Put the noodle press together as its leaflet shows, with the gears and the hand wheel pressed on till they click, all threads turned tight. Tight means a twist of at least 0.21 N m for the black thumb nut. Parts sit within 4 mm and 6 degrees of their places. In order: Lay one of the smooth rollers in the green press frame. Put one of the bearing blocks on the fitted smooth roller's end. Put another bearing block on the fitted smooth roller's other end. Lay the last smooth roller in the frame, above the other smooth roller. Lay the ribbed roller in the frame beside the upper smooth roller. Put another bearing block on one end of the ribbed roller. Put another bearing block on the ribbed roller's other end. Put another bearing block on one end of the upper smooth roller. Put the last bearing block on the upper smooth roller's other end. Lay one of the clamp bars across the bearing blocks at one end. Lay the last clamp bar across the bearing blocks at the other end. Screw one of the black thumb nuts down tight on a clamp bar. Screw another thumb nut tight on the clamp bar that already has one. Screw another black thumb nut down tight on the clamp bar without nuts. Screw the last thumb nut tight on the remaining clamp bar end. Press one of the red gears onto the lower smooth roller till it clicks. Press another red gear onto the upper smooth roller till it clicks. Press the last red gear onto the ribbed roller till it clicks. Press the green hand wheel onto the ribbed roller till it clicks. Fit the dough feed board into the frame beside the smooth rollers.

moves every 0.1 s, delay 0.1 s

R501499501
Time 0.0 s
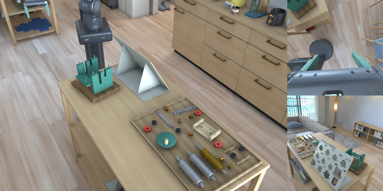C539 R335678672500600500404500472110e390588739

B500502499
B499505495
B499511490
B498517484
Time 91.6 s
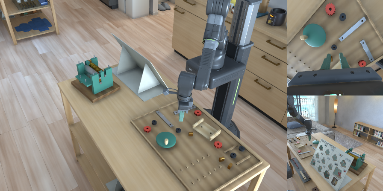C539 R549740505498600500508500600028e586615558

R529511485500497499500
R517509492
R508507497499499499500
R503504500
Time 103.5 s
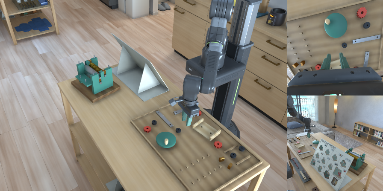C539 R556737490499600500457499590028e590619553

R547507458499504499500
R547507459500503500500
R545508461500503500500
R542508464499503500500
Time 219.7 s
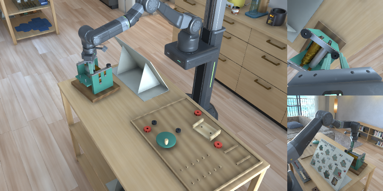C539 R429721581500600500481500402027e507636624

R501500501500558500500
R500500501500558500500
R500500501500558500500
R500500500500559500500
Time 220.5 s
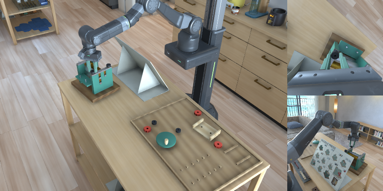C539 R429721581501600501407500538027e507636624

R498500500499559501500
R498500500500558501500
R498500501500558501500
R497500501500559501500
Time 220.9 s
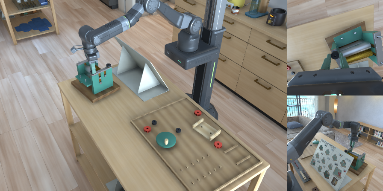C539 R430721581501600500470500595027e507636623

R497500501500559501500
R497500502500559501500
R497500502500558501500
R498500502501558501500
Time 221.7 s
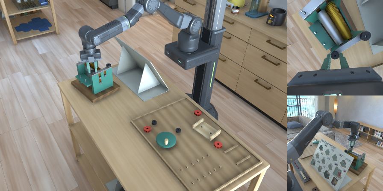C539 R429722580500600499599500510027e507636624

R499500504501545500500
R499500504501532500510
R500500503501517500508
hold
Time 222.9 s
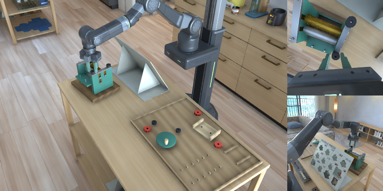C539 R429722581500600500597500474035e507636624

R501499501500442500500
R501499501500442500500
R501499501500442500500
R501499501500442500500
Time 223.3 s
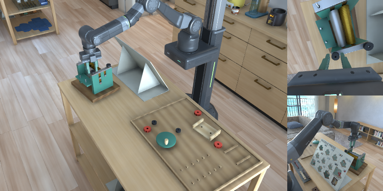C539 R429722581500600500582501557035e507636624

R501499500500442500500
R501499500500442500500
R501499501501443500500
R501499501501443500500
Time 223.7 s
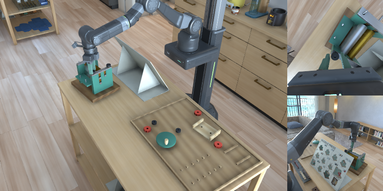C539 R429722581500600499508501600035e507636624

R501500501500442500500
R501500501500442500500
R501499501500442500500
R501499500500442500500
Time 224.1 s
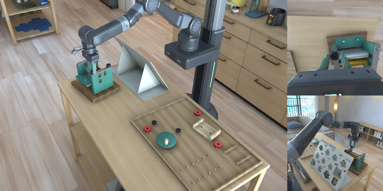C539 R429722581500600500429500570035e507636624

R500499501500442500500
R500499501500442500500
R501499501500442500500
R501499501500443500500
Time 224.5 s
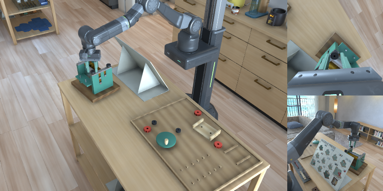C539 R429722581501600500400501490035e507636624

R501499500500443501500
R500499500500442501500
R501499501500442500500
R501499501500444500500
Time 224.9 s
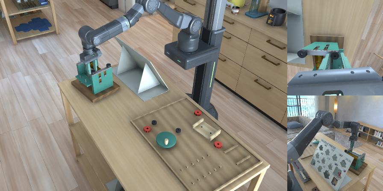C539 R429722581500600500443500418035e507636624

R501499501500453500500
R501499501500464500482
R501499501500480500500
hold
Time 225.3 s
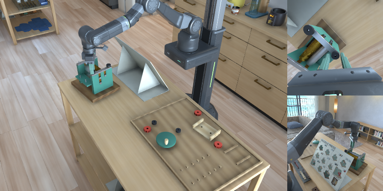C539 R429722581500600500511500401035e507636624

R500499502500499500500
R500499502
hold
hold
R500499502500525500500
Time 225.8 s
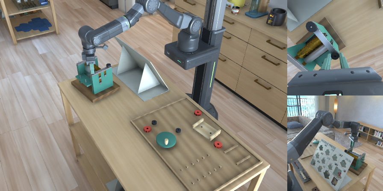C539 R429722580500600500517500401027e507636624

R500499502500550500500
R500499502500559500500
R500499502500559500500
R500499501500559500500
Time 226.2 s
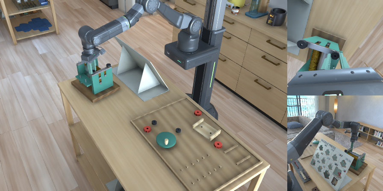C539 R429722581500600500451500413027e507636624

R500499501500559500500
R500499501500560501500
R500499501500560500500
R499499501500560500500
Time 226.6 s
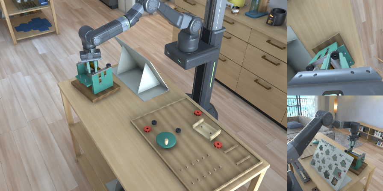C539 R429722581500600500404500472027e507636624

R499499501500559501500
R499499501500559501500
R499499501500560500500
R498499501500560501500
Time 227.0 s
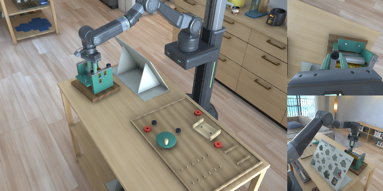C539 R430722581501600500424501565027e507636624

R498499501500559501500
R498499501500559501500
R498499501500560501500
R498499501500560501500
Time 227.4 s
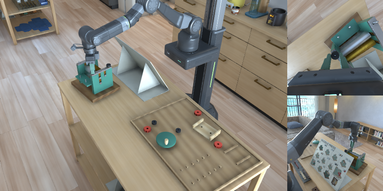C539 R430722580501600500502500600027e507636624

R498499502500560501500
R498499502500559501500
R498499502501559501500
R498499503501560500500
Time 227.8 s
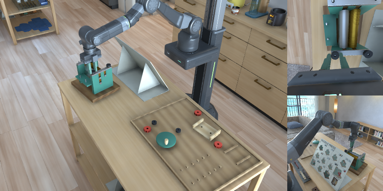C539 R429722580500600499578500562027e507636624

R498499503500560500500
R499499503500560500500
R499499503501557500500
R499499503501546500500
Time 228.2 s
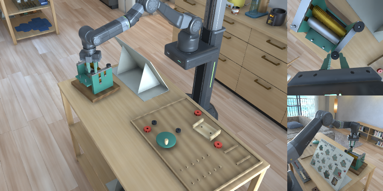C539 R429722580500600499598500479027e507636624

R499499503500532500510
R499499503500518501508
hold
hold
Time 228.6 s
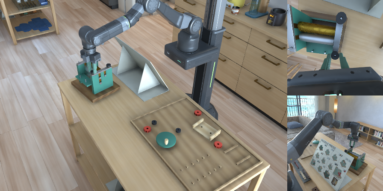C539 R429722580500600499582500442027e507636624

hold
hold
R501499500500496500500
R501499500500476500500
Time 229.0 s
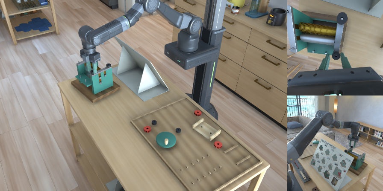C539 R429722581500600500582500442035e507636624

R501500501500454500500
R501500501500444500500
R501499501500443500500
R501499501500442500500
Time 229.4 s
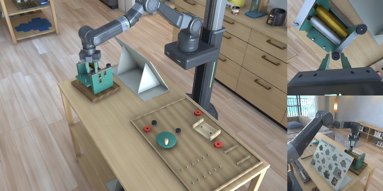C539 R429722581500600500600500506035e507636624

R501499501500442500500
R501499501500442500500
R501499500500442500500
R501499500500442500500
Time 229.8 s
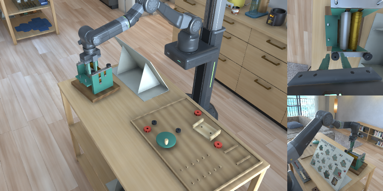C539 R429722581500600500559500581035e507636624

R501499501500442500500
R501499501500443500500
R501499501500443500500
R501499501500442501500
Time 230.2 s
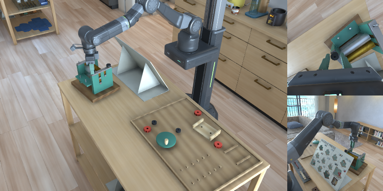C539 R429722581501600500476500597035e507636624

R500499501500442501500
R501499501500442500500
R501500501500442500500
R501499501500442500500
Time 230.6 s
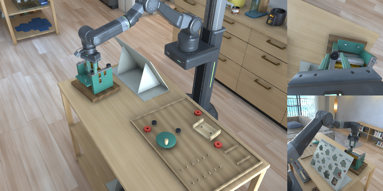C539 R429722581500600500410500544035e507636624

R501499501500442500500
R501499500500442500500
R500499500500443500500
R500499501500443501500
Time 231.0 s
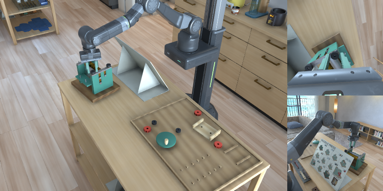C539 R429722581501600500405501469035e507636624

R501499501500442501500
R501499501500442500500
R501499501500444500500
R501500501500453500500
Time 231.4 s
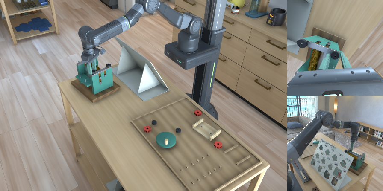C539 R429722581500600500472500404035e507636624

R501499500500464500482
R501499500500480500500
hold
R500499502500499500500
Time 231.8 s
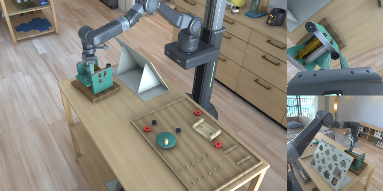C539 R429722580500600500516500401027e507636623

hold
hold
R501499502500525501500
R501499502500549500500
R501499502500558500500
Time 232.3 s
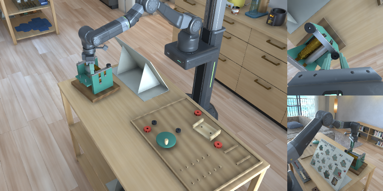C539 R429722580500600500502500400027e507636624

R500499501500559500500
R500499501500559500500
R500499501500558500500
R500499501500558500500
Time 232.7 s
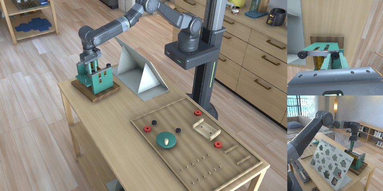C539 R429722581500600500424500434027e507636624

R500499501500559500500
R500499500500559500500
R499499500500558500500
R499499500500558500500
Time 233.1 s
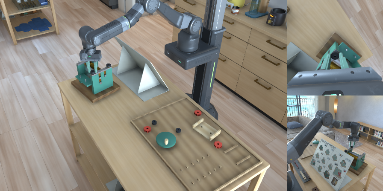C539 R429722581500600500401500517027e507636624

R499499500500559500500
R498499501499559501500
R498499501499558501500
R498499501500558501500
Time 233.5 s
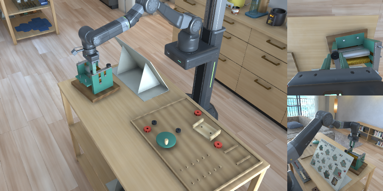C539 R430722581501600501441500581027e507636624

R498499501500559501500
R498499501500559501500
R498499502500558501500
R498499502500558501500
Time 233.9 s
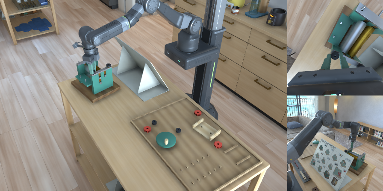C539 R430722580501600500525500597027e507636624

R498499502500559501500
R498499503501559501500
R498499503501559500500
R499499503500558500500
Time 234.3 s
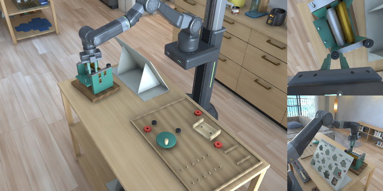C539 R429722580500600499595500532027e507636624

R499499503500556500500
R499499503501545500500
R499499503501531500510
R500499503500517500508
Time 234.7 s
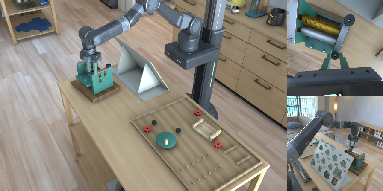C539 R429722580500600499592500460027e507636624

hold
hold
R500499502
hold
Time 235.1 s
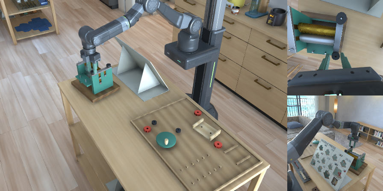C539 R429722581500600500581500441035e507636624

R501500500500496500500
R501499500500476500500
R501499501500454501500
R501499501500444501500
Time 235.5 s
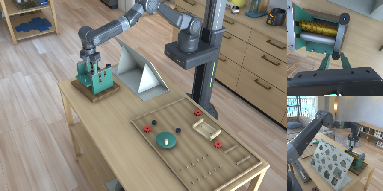C539 R429722581500600500589500455035e507636624

R501499501500442500500
R500499500500442500500
R500499500500442500500
R501499501500442500500
